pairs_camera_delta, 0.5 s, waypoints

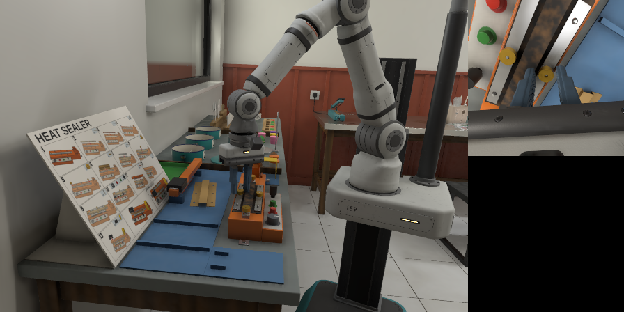R 16 86 894, -4 96 27, -90 8 -43, 27. Base. Camera 1201, 3 -96 -27

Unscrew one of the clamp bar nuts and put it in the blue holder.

position x=+0 y=+0 z=+0 rotation rx=-1.3 ry=+27.6 rz=+7.4 grip=-26 | base forward=+0 left=+0 turn_left=+0.0
